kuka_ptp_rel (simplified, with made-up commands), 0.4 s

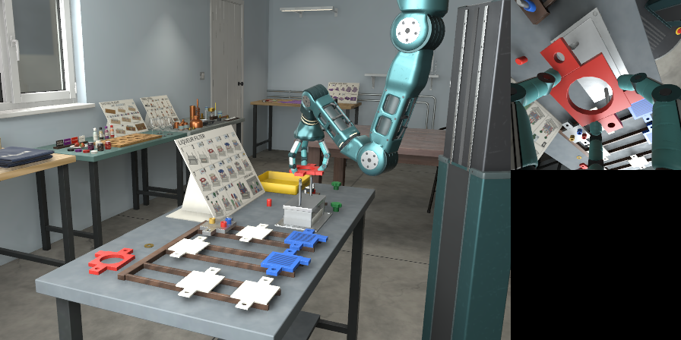R joints 48 9 125 -26 -100 -151, 278 -297 980, 0 0 -100, 0 100 0, 83, tips 0 -56 152, 34 20 152, -46 26 152. Torso joints 756. Base. Camera 615 1201 1316, -11 -97 -22, -99 11 1

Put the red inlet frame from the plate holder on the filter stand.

PTP_REL {A1 -0.16, A2 -1.13, A3 -0.67, A4 -0.37, A5 1.85, A6 1.33}
GRIP(67.8)
SET_index({index_x -1.0, index_y 0.0, index_z 0.0})
